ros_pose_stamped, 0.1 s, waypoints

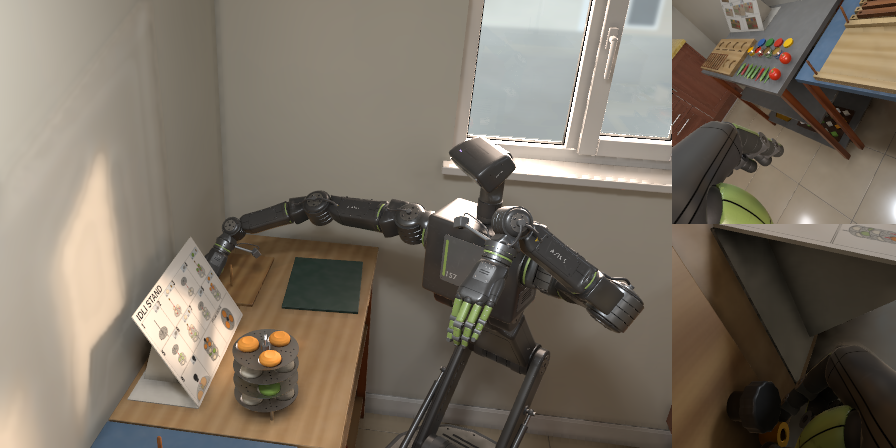R 378 -780 27, 26 -42 -87, 85 53 -1, 8, tips 15 30 125, 16 61 127, 6 44 75, -10 40 66, -21 39 60. L 502 202 423, 0 0 -100, -100 0 0, 96, tips 15 12 123, 21 -106 124, 4 -106 125, -13 -107 122, -28 -104 102. Base. Camera 1535 669 1194, -70 -55 -45, -63 78 3
right_pose: {position: {x: 0.3777, y: -0.7799, z: 0.0270}, orientation: {x: 0.466, y: 0.847, z: -0.126, w: 0.223}}
right_gripper: {position: 0.0076}
right_thumb: {thumb_x: 0.0150, thumb_y: 0.0298, thumb_z: 0.1249}
right_index: {index_x: 0.0157, index_y: 0.0612, index_z: 0.1266}
right_middle: {middle_x: 0.0063, middle_y: 0.0435, middle_z: 0.0745}
right_ring: {ring_x: -0.0096, ring_y: 0.0404, ring_z: 0.0658}
right_little: {little_x: -0.0214, little_y: 0.0389, little_z: 0.0595}
left_pose: {position: {x: 0.5017, y: 0.2019, z: 0.4227}, orientation: {x: 0.708, y: -0.707, z: -0.001, w: 0.001}}
left_gripper: {position: 0.0960}
left_thumb: {thumb_x: 0.0151, thumb_y: 0.0120, thumb_z: 0.1231}
left_index: {index_x: 0.0211, index_y: -0.1057, index_z: 0.1242}
left_middle: {middle_x: 0.0040, middle_y: -0.1062, middle_z: 0.1253}
left_ring: {ring_x: -0.0125, ring_y: -0.1069, ring_z: 0.1215}
left_little: {little_x: -0.0281, little_y: -0.1044, little_z: 0.1022}
base: {forward: 0.0000, left: 0.0000, turn_left: 0.000}

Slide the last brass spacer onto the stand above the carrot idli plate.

right_pose: {position: {x: 0.3780, y: -0.7800, z: 0.0264}, orientation: {x: 0.466, y: 0.847, z: -0.126, w: 0.222}}
right_gripper: {position: 0.0000}
right_thumb: {thumb_x: 0.0151, thumb_y: 0.0325, thumb_z: 0.1244}
right_index: {index_x: 0.0154, index_y: 0.0573, index_z: 0.1242}
right_middle: {middle_x: 0.0064, middle_y: 0.0437, middle_z: 0.0692}
right_ring: {ring_x: -0.0096, ring_y: 0.0414, ring_z: 0.0621}
right_little: {little_x: -0.0205, little_y: 0.0400, little_z: 0.0561}
left_pose: {position: {x: 0.5015, y: 0.2023, z: 0.4226}, orientation: {x: 0.708, y: -0.707, z: -0.001, w: 0.001}}
base: {forward: 0.0001, left: 0.0000, turn_left: 0.000}
